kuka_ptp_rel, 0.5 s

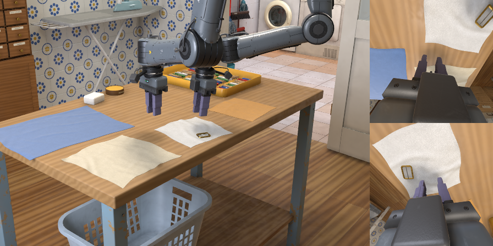R joints -11 0 -29 89 4 -74 -45, 318 -41 64, 5 10 -99, 93 -36 1, 32. L joints 4 3 -19 80 -34 -82 -47, 403 105 85, 0 0 -100, -98 17 0, 24. Torso joints 703. Base. Camera -660 1233 644, 59 -72 -36, -77 -64 1

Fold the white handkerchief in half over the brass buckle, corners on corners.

R: PTP_REL {A1 6.94, A2 1.53, A3 6.05, A4 -2.98, A5 -7.71, A6 -6.67, A7 -7.20}
R: GRIP(23.9)
L: PTP_REL {A1 2.72, A2 -0.56, A3 -4.55, A4 -3.79, A5 2.61, A6 1.53, A7 1.31}
